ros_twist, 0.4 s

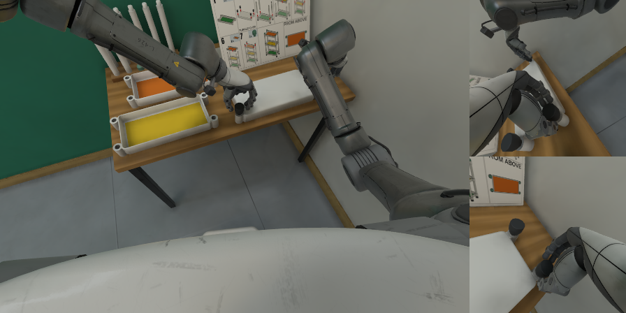R 677 -382 75, -1 0 -100, 67 -74 0, 40, tips 14 23 134, 26 79 136, 7 79 135, -10 43 71. L 587 -69 76, 0 0 -100, -22 98 0, 40, tips 14 -23 134, 26 -78 136, 6 -79 135, -11 -43 71. Base. Head -6 61. Camera 120 -7 587, 47 -5 -88, -10 -100 0

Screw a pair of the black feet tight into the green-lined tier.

right_twist: {linear: {x: 0.002, y: -0.002, z: -0.001}, angular: {x: 0.00, y: 0.00, z: 0.42}}
right_gripper: {position: 0.040}
right_thumb: {thumb_x: 0.000, thumb_y: 0.000, thumb_z: 0.000}
right_index: {index_x: 0.000, index_y: 0.000, index_z: 0.000}
right_middle: {middle_x: 0.000, middle_y: 0.000, middle_z: 0.000}
right_ring: {ring_x: 0.000, ring_y: 0.000, ring_z: 0.000}
left_twist: {linear: {x: -0.002, y: -0.002, z: 0.000}, angular: {x: 0.00, y: 0.00, z: 0.41}}
left_gripper: {position: 0.040}
left_thumb: {thumb_x: 0.000, thumb_y: 0.000, thumb_z: 0.000}
left_index: {index_x: 0.000, index_y: 0.000, index_z: 0.000}
left_middle: {middle_x: 0.000, middle_y: 0.000, middle_z: 0.000}
left_ring: {ring_x: 0.000, ring_y: 0.000, ring_z: 0.000}
cmd_vel: {linear: {x: 0.000, y: 0.000}, angular: {z: 0.000}}
head: {pan: 0.00, tilt: 0.00}
